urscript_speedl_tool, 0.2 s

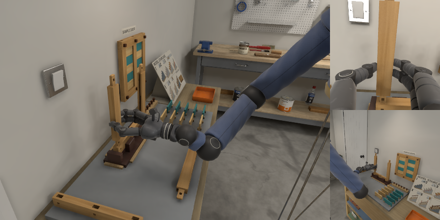R -162 430 717, -96 -1 29, 29 0 96, 33, tips 0 -29 176, 15 27 178, -15 27 178. Base. Camera 637, 2 46 89, 100 -4 0

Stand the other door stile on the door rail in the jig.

speedl(in_tool([-0.040, -0.004, 0.001, 0.00, 0.00, 0.00]), a=5)
rq_move(225)
set_thumb([0.000, 0.000, 0.000])
set_index([0.000, 0.000, 0.000])
set_middle([0.000, 0.000, 0.000])
set_base([0.000, 0.000, 0.00])
